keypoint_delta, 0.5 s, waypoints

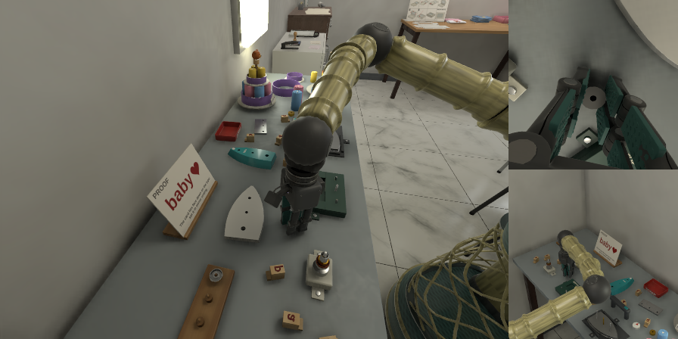R 88 455 338, 0 100 0, -30 0 95, 21. Camera 1279, -1 65 76, 100 2 0

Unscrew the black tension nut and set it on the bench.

R500504500494500519506500481
